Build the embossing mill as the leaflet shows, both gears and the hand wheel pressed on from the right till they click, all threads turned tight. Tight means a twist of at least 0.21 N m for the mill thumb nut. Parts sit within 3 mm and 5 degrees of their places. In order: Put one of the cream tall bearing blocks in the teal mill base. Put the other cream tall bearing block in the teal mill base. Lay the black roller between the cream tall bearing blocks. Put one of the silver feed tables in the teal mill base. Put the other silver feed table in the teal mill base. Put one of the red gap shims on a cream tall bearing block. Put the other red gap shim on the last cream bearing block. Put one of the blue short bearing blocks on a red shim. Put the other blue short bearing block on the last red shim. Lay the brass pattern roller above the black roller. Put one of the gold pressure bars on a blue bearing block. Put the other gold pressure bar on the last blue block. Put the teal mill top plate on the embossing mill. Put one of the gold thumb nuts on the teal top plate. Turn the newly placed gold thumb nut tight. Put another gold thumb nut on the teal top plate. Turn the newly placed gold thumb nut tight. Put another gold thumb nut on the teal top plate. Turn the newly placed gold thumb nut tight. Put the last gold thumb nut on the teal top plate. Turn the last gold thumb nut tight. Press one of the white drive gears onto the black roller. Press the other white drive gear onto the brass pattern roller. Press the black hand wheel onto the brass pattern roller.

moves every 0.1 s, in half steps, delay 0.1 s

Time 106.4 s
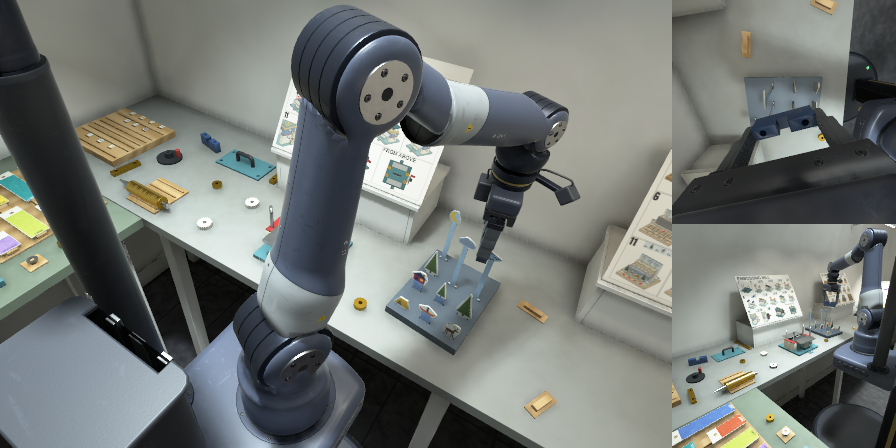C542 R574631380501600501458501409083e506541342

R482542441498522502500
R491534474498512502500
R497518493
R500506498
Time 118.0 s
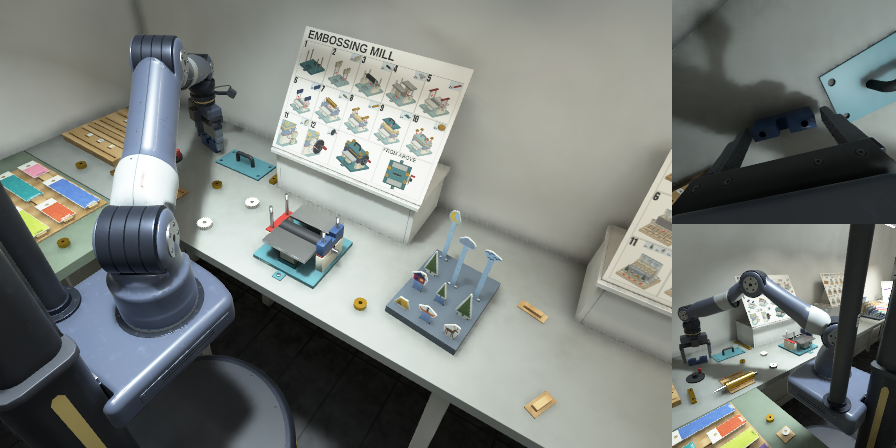C542 R413678533500600500569500427100e418585455

hold
hold
hold
hold
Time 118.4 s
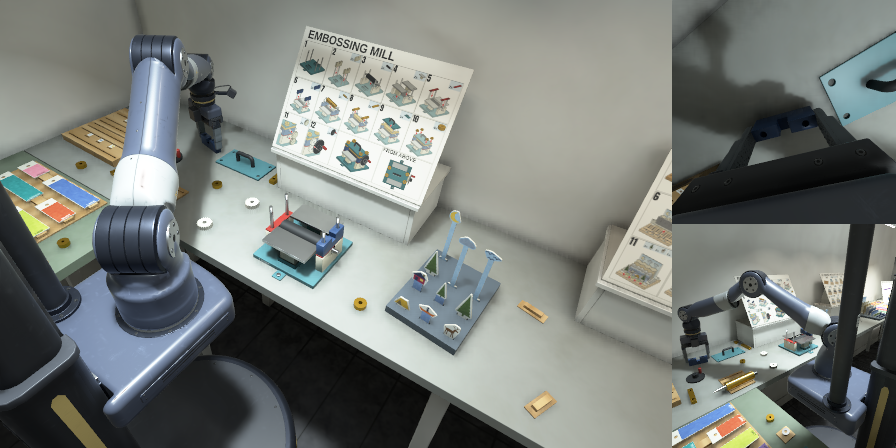C542 R413678533500600500569500427084e418586455

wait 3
R501482496500502500500
R504462491500504500500
R516438473500510500500
R531422449500518500500
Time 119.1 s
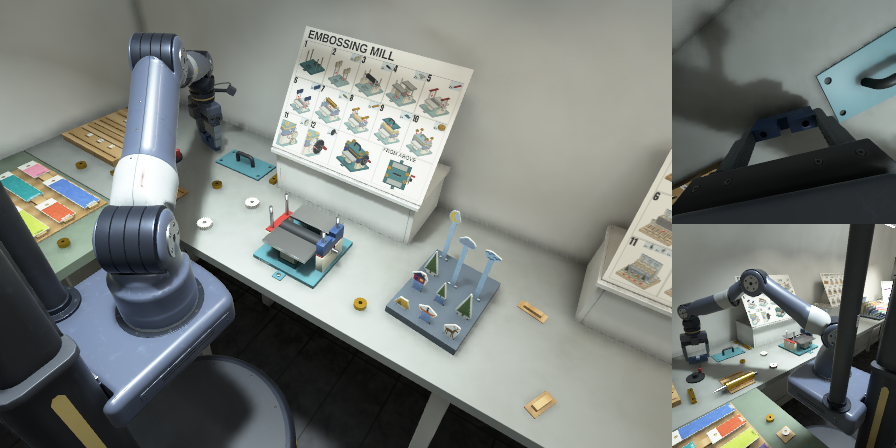C542 R413675533500600500568500426083e418583454

R547422424500526500500
R557430406500532500500
R563442397500538500500
R566450393498542500500
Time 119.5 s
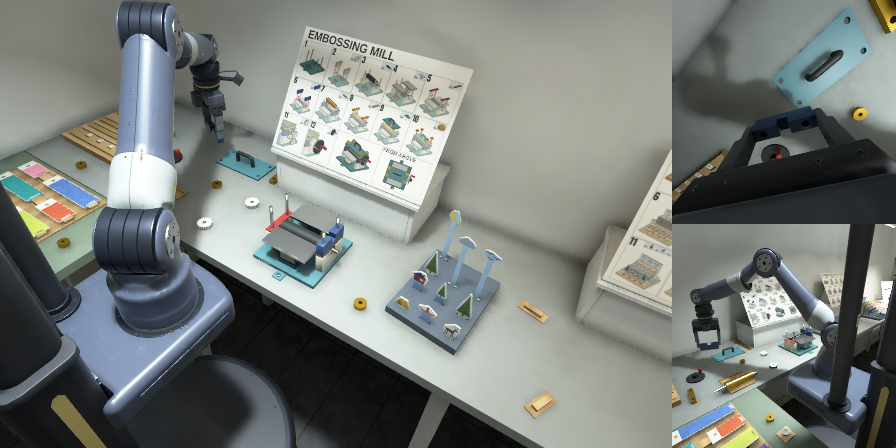C542 R423659518500600501553501415083e423565440

R566458391498544500500
R569460388498546500500
R569464388498546500500
R569464386498548500500
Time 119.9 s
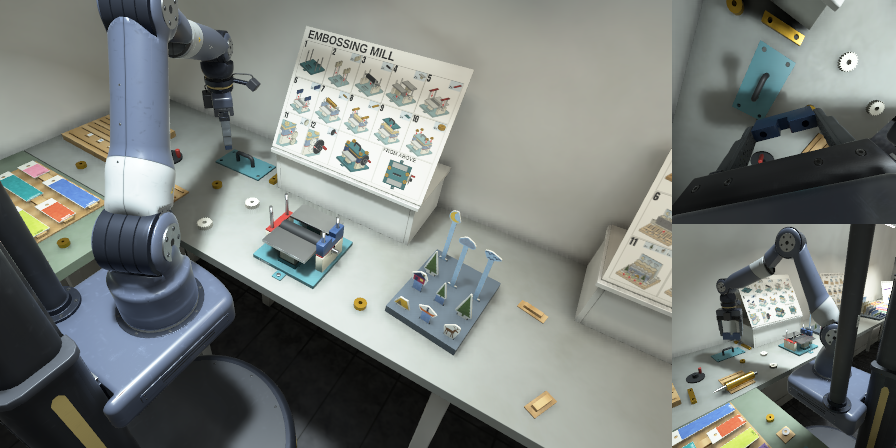C542 R437650495500600501522501403083e428550420

R569468388500548500500
R571470388500546500500
R571474388498544500500
R571476386498544500500
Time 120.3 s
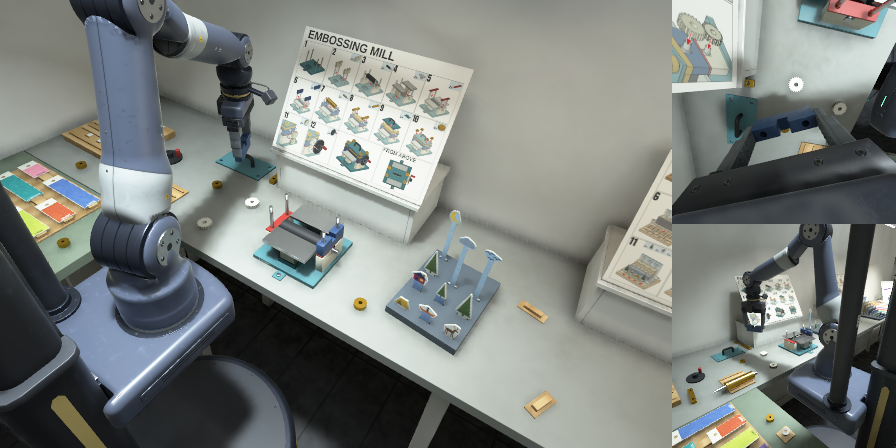C542 R452643470500600501487501401083e430542399

R571480386498540500500
R569486388498536498500
R565498395498530498500
R556510410498524500500
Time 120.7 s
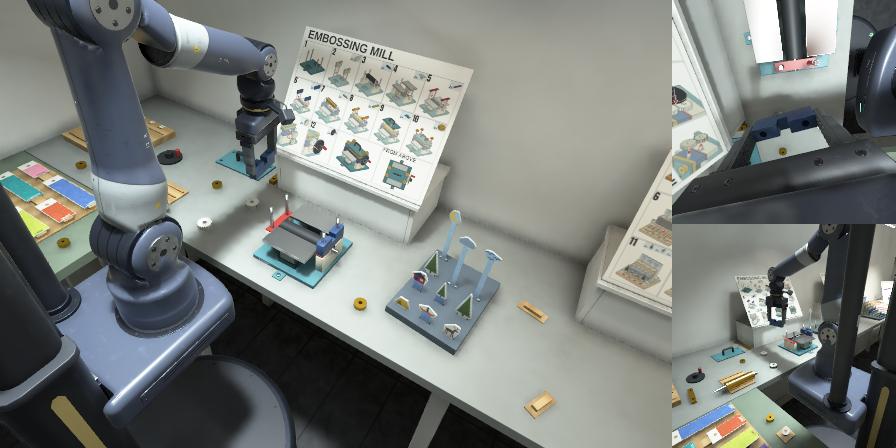C542 R468639446500600501458501409083e428539382

R540522439498516500500
R520526472498508500500
R508518491
hold
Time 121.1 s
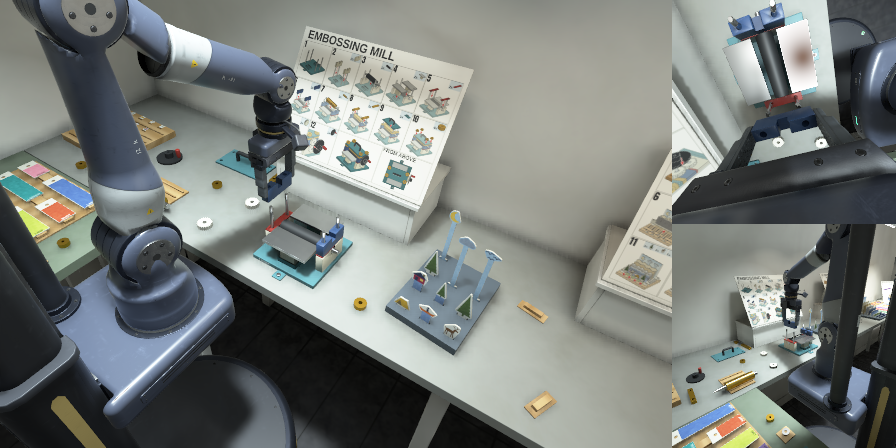C542 R476642432500600500446500416083e427539379

R502498498
hold
hold
R500500500500502500500
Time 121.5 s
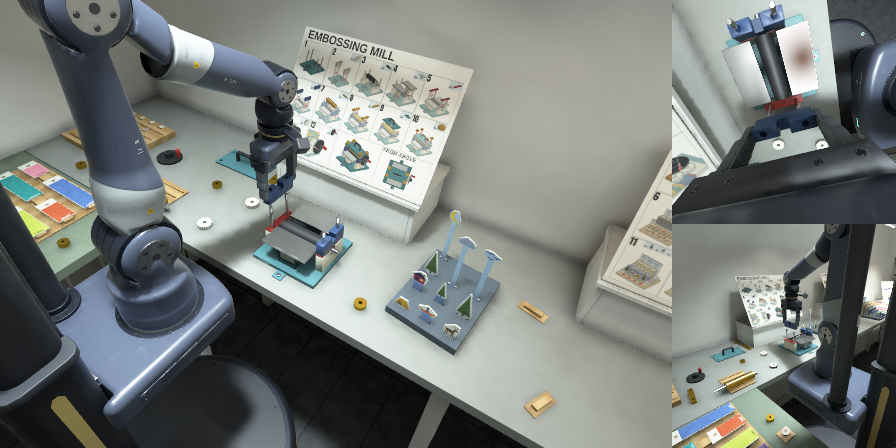C542 R476643432500600500446500416083e427539380

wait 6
R500500500
hold
hold
R500498500
